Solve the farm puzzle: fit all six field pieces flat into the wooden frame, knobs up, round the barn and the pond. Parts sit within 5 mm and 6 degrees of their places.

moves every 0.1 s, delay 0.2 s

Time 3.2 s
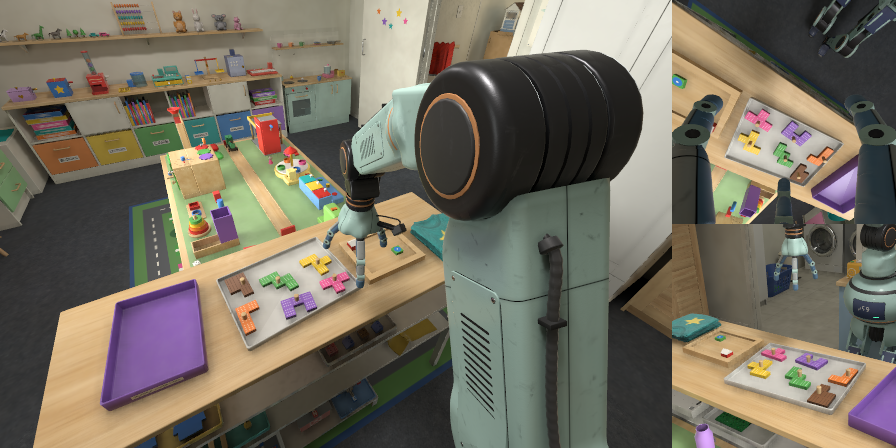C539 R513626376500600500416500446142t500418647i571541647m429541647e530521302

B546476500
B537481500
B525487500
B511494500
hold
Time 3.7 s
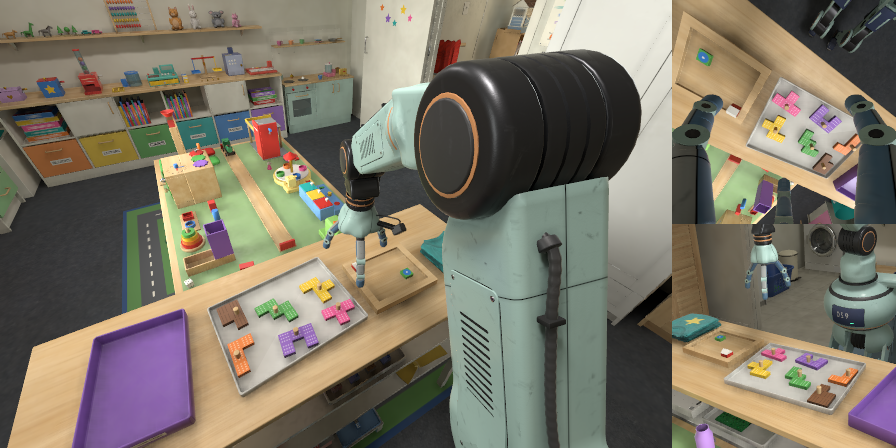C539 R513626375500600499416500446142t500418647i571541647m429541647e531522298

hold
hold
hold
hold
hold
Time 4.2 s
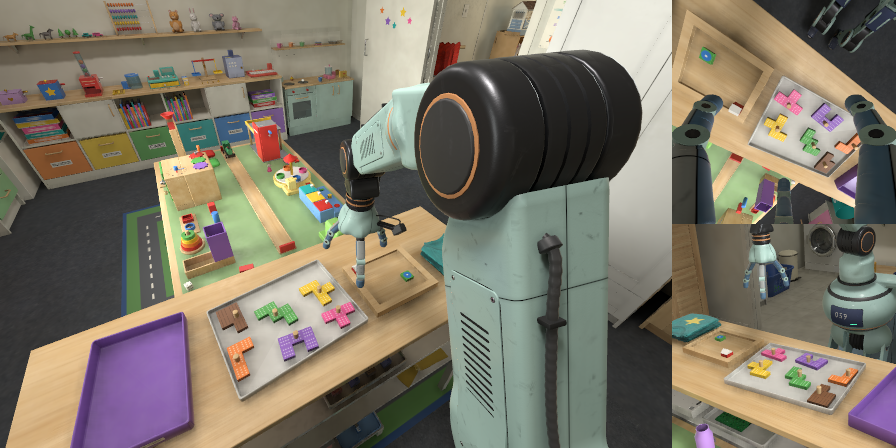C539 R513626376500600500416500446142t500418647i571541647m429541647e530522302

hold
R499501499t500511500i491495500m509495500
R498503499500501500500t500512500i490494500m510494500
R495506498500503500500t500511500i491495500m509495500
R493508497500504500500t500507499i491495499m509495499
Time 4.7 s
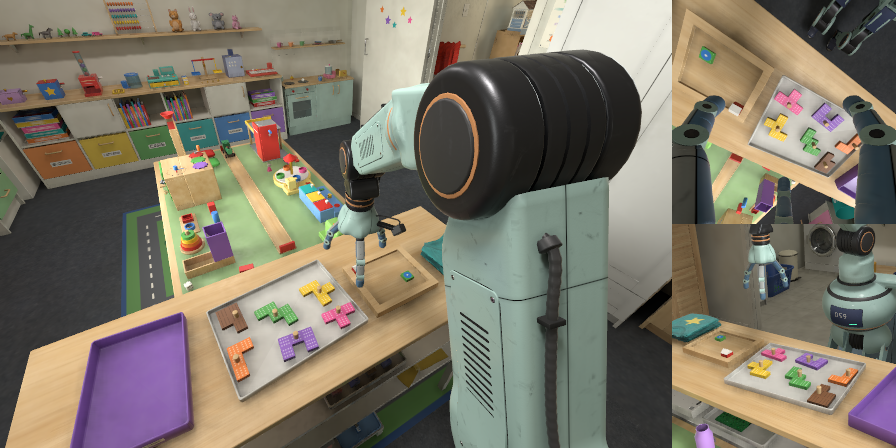C539 R512626375500600500415500447130t500427647i563537647m437537647e530522301

R491510496500505500500t500506500i491495500m509495500
R489513495500505500500t500505500i491495500m509495500
R488514494500506500500t500506500i490494500m510494500
R488514494500506500500t500507500i490494500m510494500
R488514495500506501500t500508500i490494500m510494500
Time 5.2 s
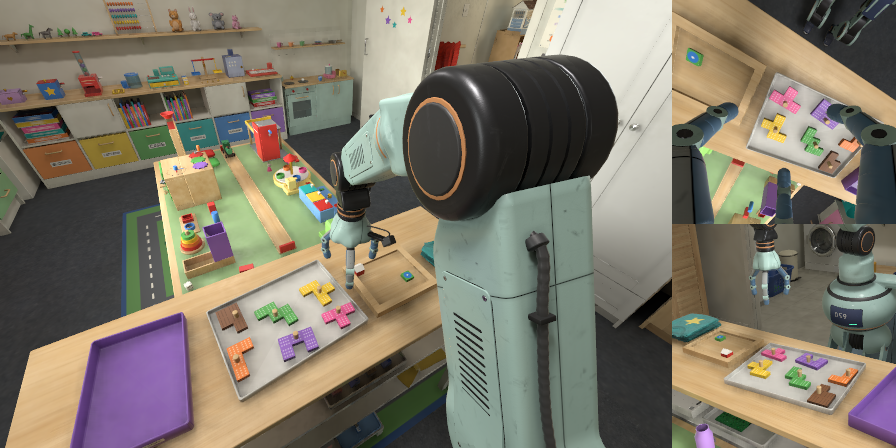C539 R508632373500600499412500453107t500436647i552530647m448530647e529522302

R488515495500506501500t500508500i490494500m510494500
R488515494500506500500t500508500i490494500m510494500
R487515494500507500500t500508500i490494500m510494500
R488514494500507500500t500508500i489494500m511494500
R488514494500506500500t500511500i489494500m511494500
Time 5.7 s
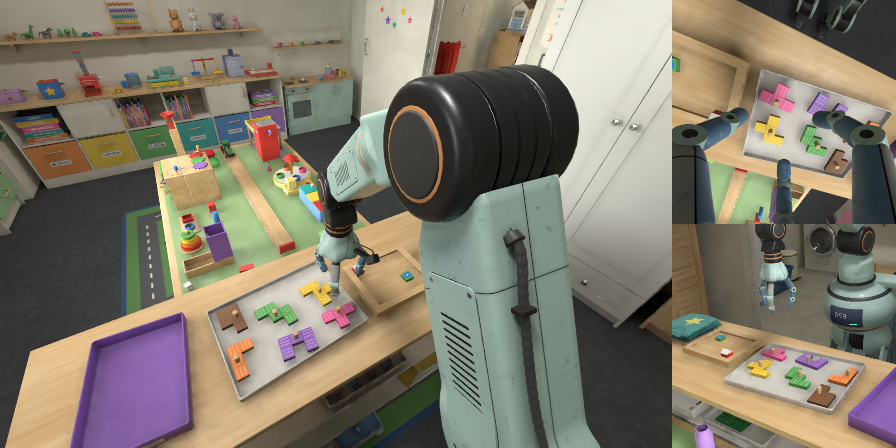C539 R501640370500600499406500465073t500449647i536521647m464521647e525525305

R488515494500506500500t500512500i489494500m511494500
R488515494501506501500t500512500i489494500m511494500
R488514494501506501500t500512500i495497500m505497500
R488514494500507500500t500513500i495497500m505497500
R487514494500507500500t500512500
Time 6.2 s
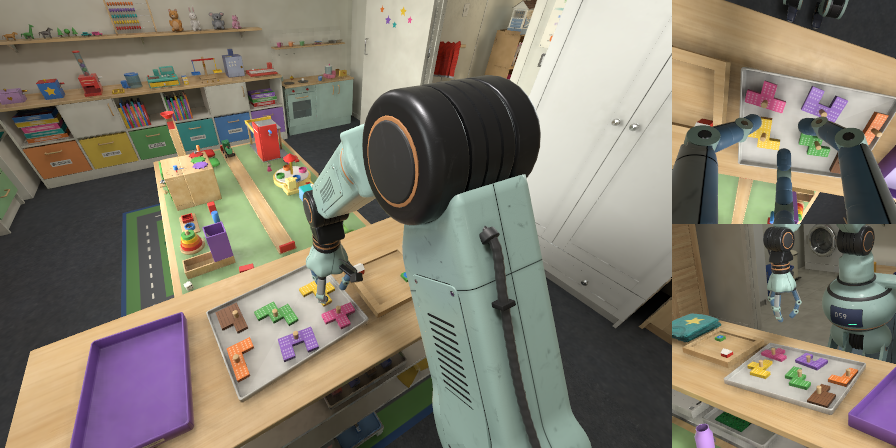C539 R494648367500600500403500477039t500466647i521512647m479512647e521527307

R487515494500506500500t500507497i488493495m512493495
R488515494500506500500t500504500i499499500m501499500
R488514494500506500500i501501500m499501500
R488514494500506501500
R488514494500506501500
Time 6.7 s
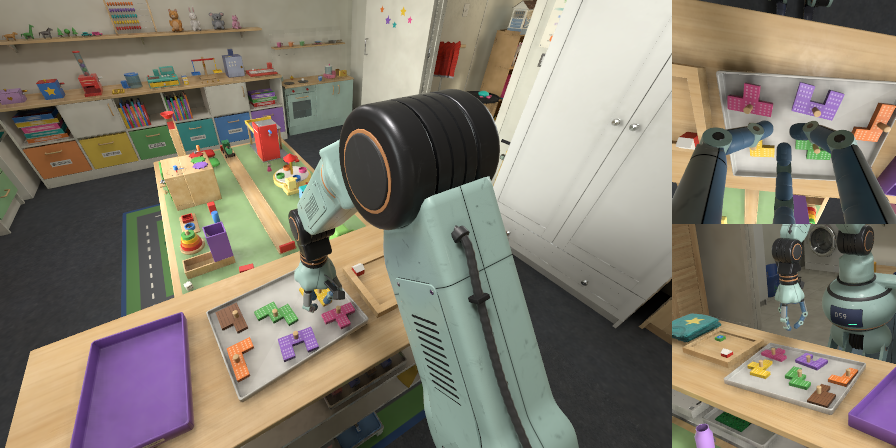C539 R488656364501600500401501489024t500478646i516509646m484509646e516530310

R488514495500506500500
R488515494500506500500
R488515494500507500500
R488514494500507500500
R488513494500506501500
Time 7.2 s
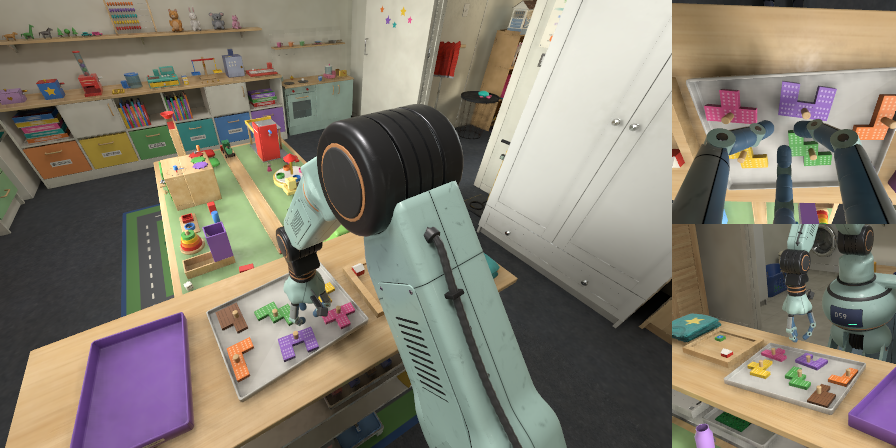C539 R481664360500600500400500501027t500478647i518511646m482511646e511534313

R488513495500505501500
R490512495500505500500
R492509496500504500500
R495506498500503500500
R497504499
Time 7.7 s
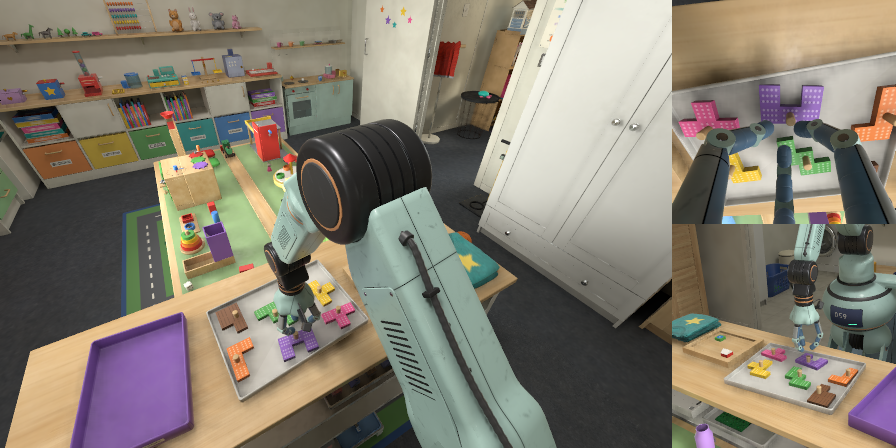C539 R475670357500600500401500511027t500478647i518511646m482511646e506538315

hold
hold
hold
R501504498
R501510497
R500514498
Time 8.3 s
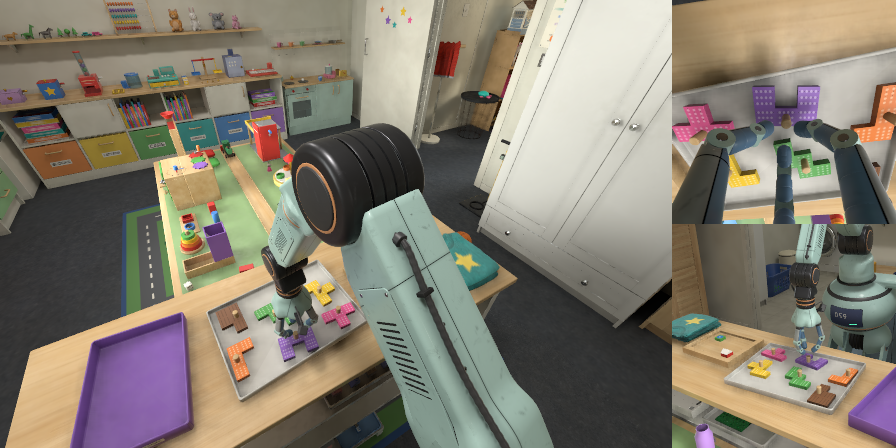C539 R475672357500600500401500512027t500478647i518511646m482511646e505539315

R500516499t500506500i496497500m504497500
R500513500
R500509500t500506500
R500504500t500506500i496498500m504498500
Rt500506500i496498500m504498500
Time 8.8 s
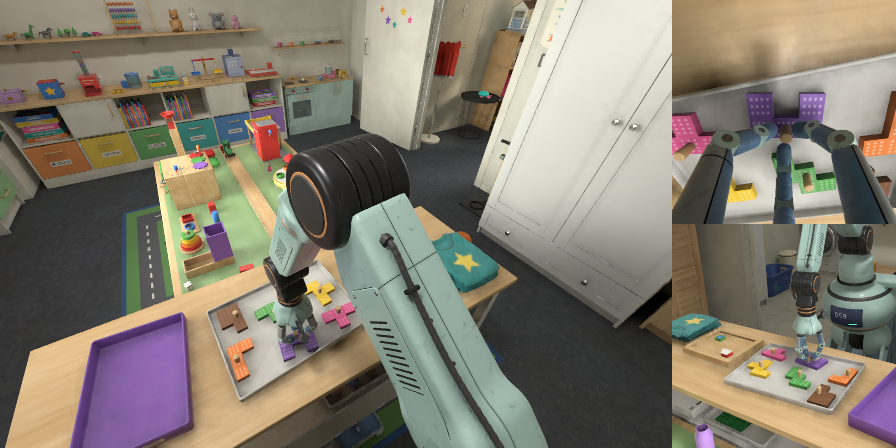C539 R475679356500600500401500512019t500483647i515509647m485509647e503543318

Rt500506500i496498500m504498500
Rt500506500i499500500m501500500
Rt500503498i497498498m503498498
Rt500505497i492495496m508495496
R500500500t500507495i488493493m512492493
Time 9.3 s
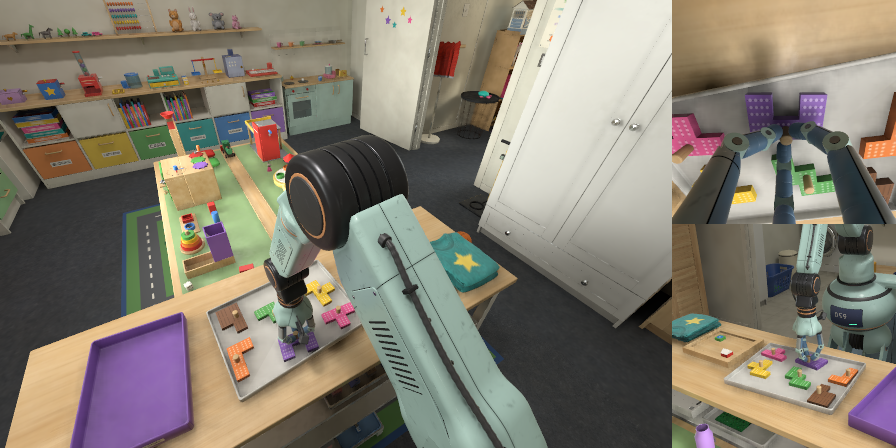C539 R475679356500600500401500512011t500490648i513508647m487508647e503543318

R500495500t500508495i488493493m512493493
R500490500
R500483500i489494494m512495494
R501478500500501500500
R503476501500504500500i489495494
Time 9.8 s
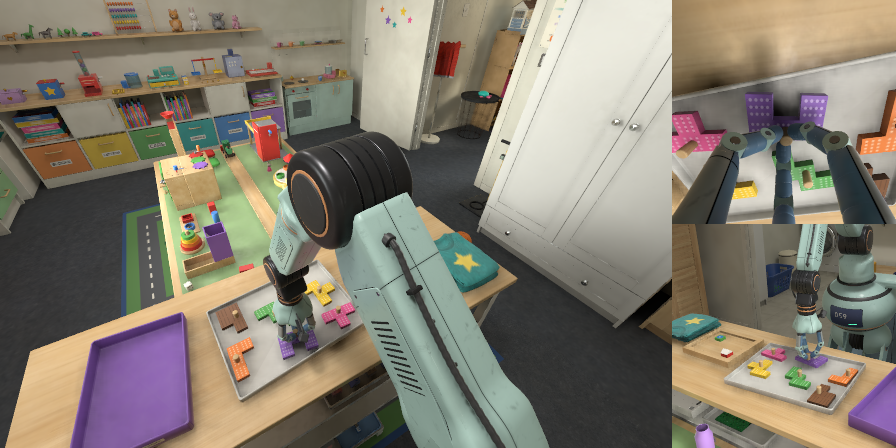C539 R475675356500600500401500512009t500490646i512506646m488506646e504541316

R506477503500508500500
R512481506500515500500
R518487509500523500500
R524494513499531500500
R529498516500538500500
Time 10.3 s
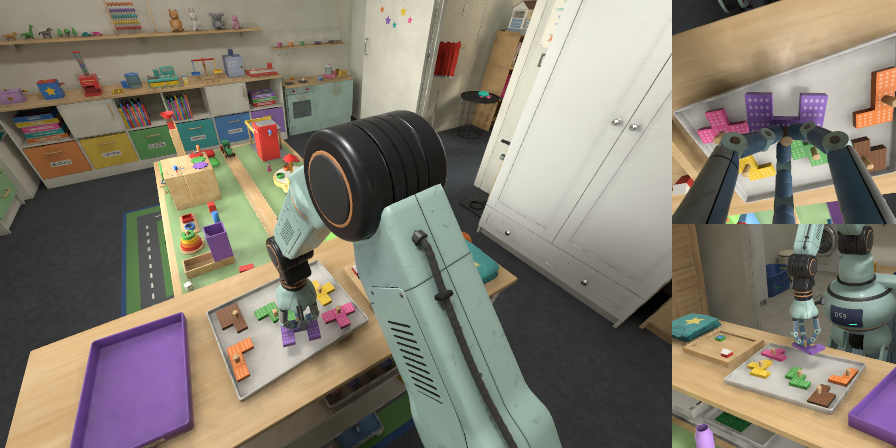C539 R480665359500600500406500534009t500490646i512507646m488507646e510534312

R532500516500541500500
R532500516500541500500
R532500516500542500500
R532500516500542500500
R532500517500542499500
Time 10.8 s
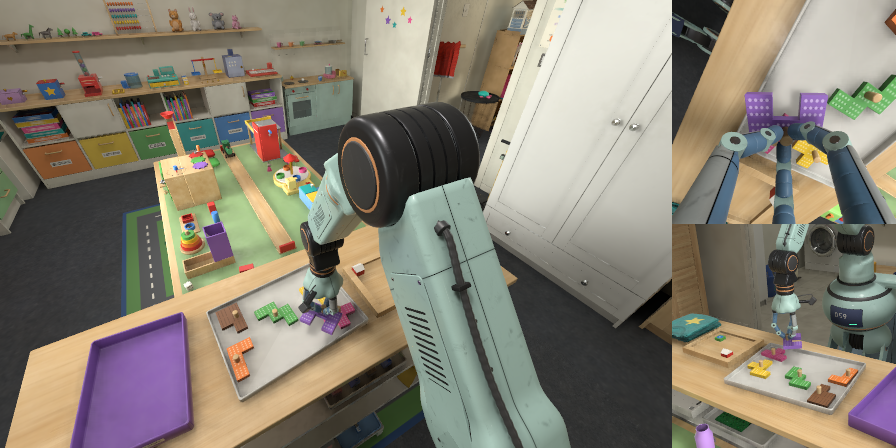C539 R495664367500600500448500585009t500490646i512507646m488507646e516534315

R533500517500542499500
R533500516500542500500
R532499516500541500500
R533499517500543500500
R532500517500542500500
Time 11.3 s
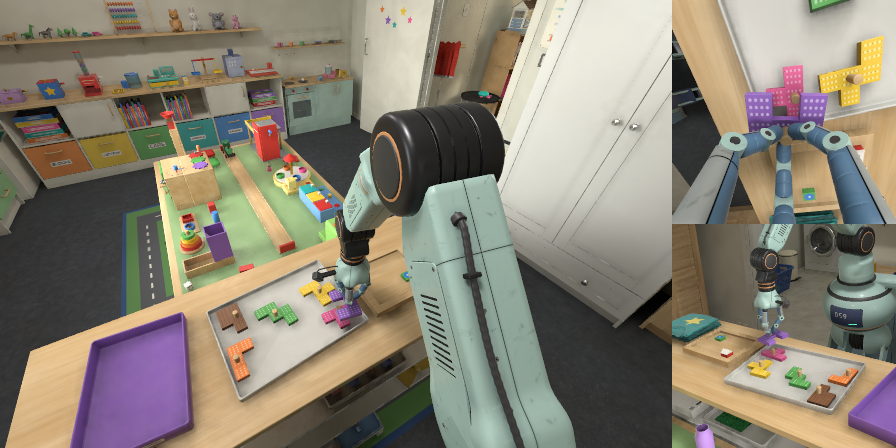C539 R512664375500600499525501597009t500490646i512507646m488507646e524535320

R533501516500542499500
R533501517500543499500
R531502516501541500500
R530503515501539500500
R526503513500534500500
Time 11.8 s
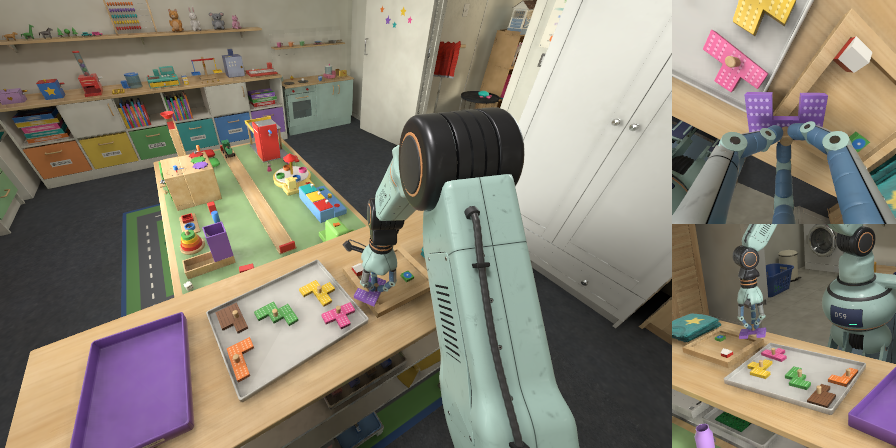C539 R532665385500600499590501543009t500490646i512507646m488507646e534538326

R522504510500528499500
R514504507500518499500t500507497i488495494m512495494
R508503504500511500500
R504501502501505500500
R501500501
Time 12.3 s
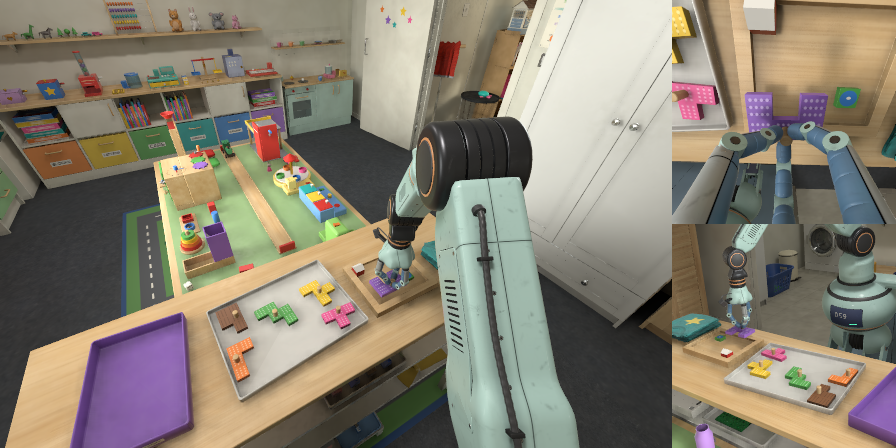C539 R542666390500600499600500499009t500490646i512507646m488507646e539542330

hold
hold
R497501499500498500500
R495503499500497500500
R496507499
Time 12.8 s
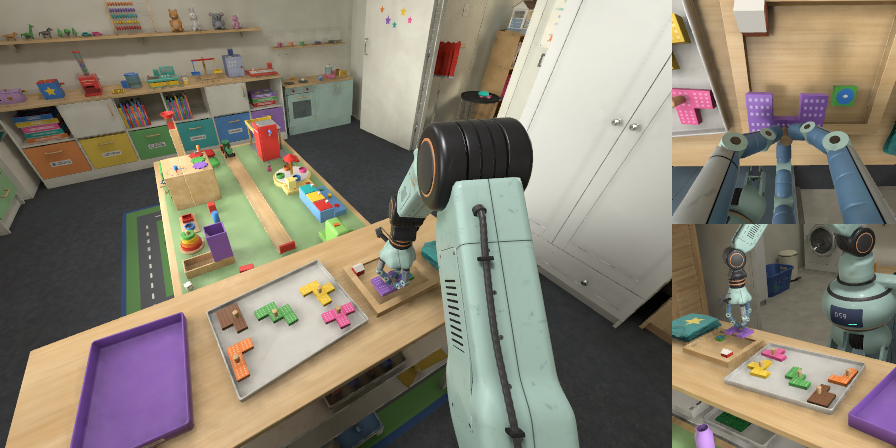C539 R542667391500600500600500498009t500490646i512507646m488507646e539542329

R499510500
R500513500
R500514500
R500512500
R500508500
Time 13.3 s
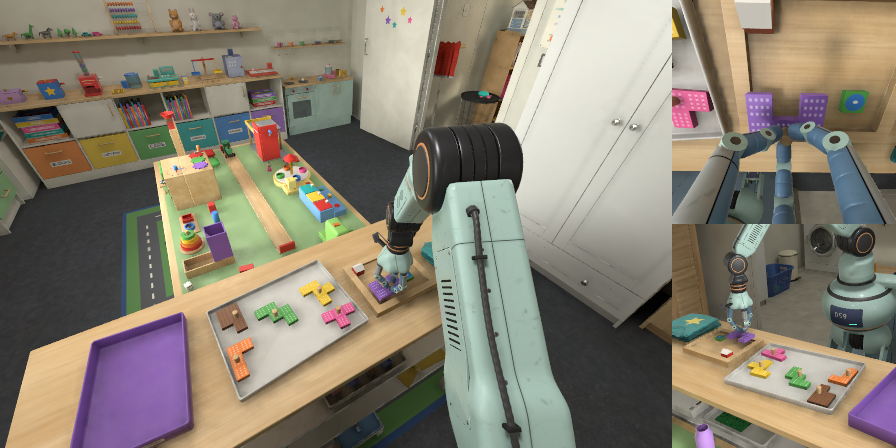C539 R541672390500600500600500501009t500490646i512507646m488507646e538545332

R500506500
R500506500
R500506500
R500505500
hold
